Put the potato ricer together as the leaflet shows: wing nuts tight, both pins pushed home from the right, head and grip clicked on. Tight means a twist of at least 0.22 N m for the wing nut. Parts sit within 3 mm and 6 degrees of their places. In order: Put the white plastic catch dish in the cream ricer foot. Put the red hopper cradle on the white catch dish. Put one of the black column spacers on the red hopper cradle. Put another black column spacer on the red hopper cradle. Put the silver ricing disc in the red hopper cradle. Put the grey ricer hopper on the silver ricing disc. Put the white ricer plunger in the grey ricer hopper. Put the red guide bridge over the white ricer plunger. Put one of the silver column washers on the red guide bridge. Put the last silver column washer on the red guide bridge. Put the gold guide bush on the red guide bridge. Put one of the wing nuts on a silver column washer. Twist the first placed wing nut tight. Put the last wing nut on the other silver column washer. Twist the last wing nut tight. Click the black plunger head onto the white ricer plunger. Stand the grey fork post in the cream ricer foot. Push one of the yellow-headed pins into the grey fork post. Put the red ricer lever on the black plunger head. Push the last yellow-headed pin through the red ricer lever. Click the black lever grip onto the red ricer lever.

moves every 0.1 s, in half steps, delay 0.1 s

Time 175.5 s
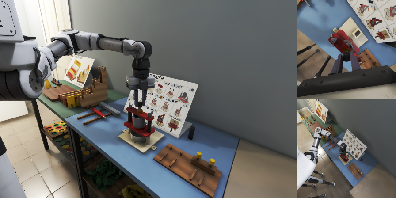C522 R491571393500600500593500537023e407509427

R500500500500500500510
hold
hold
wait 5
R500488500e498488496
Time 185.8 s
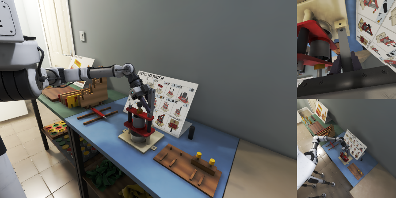C522 R504585407556571456562500578028e383554423

R500520500
R500520500
R500514500
R499510502
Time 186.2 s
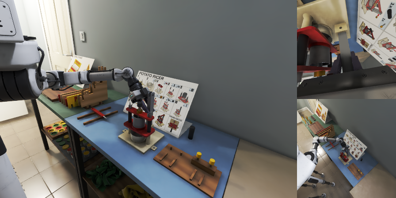C522 R505589407556571456562500578028e383556422

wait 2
R500500500
hold
R500500500502500501510
hold
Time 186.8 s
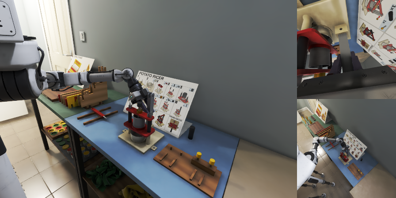C522 R504589407555571456562500578028e383556422

hold
hold
hold
hold
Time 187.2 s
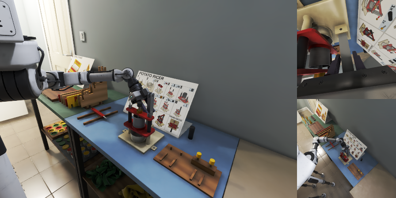C522 R504589408555571456562500578038e383556422

hold
hold
hold
hold
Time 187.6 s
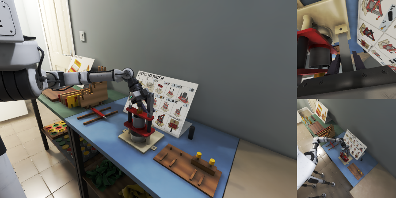C522 R504589408555571456562500578038e383556422

hold
hold
hold
hold
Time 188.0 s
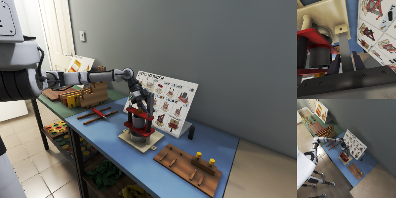C522 R504589408555571456562500578038e383556422

hold
hold
hold
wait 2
R494492505
